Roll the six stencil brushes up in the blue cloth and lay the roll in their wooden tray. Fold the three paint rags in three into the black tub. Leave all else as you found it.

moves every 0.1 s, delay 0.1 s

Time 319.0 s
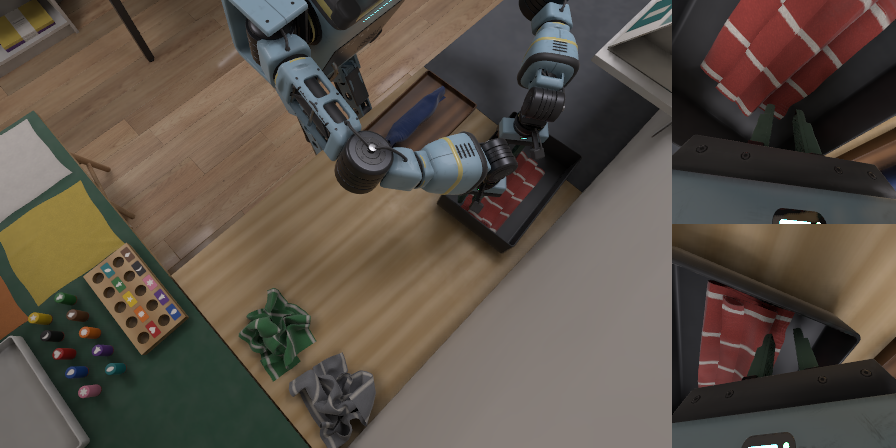C571 R588744350502600498401503516027e514670340 L621743386502600497401503516027e631684463

R498502500501517500500 L500502500501517500500
R499503500501517500500 L499503500501517500500
R499502500500517500500 L499502500500517500500
R498503500500517500500 L500503501500516500500
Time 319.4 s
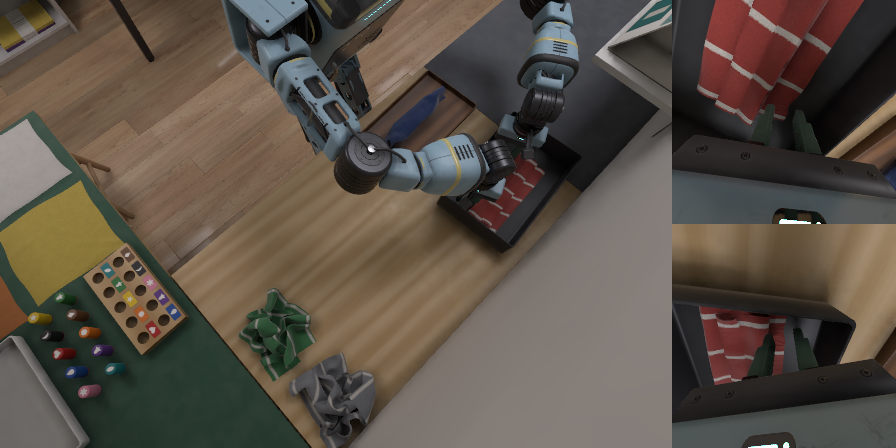C571 R587745350502600499409502542027e513671340 L620744386502600498409503542027e631682463

R498503500501517500500 L500503501501516500500
R499503500501516500500 L499503500501516500500
R499502500500512500500 L499502500500513500500
R499502501500508500500 L500502500500509500500
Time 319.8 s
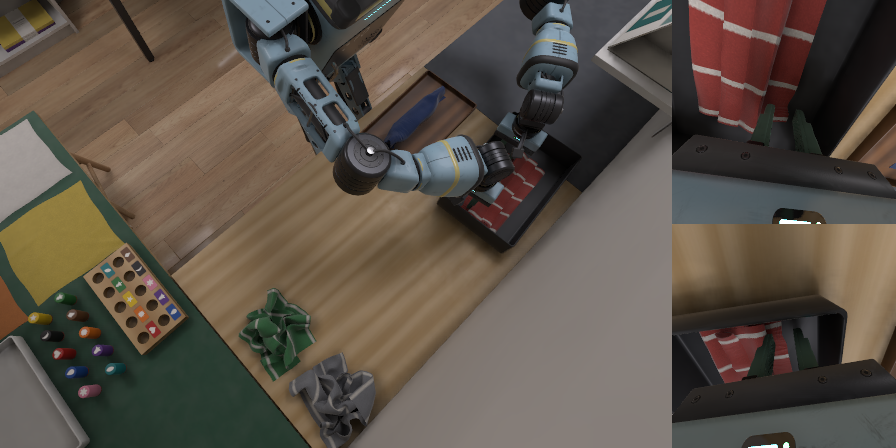C571 R587746350501600499422502563027e513672340 L620745386501600498422502562027e631683463

R499501501500505500500
L499500500500501500500
hold
hold
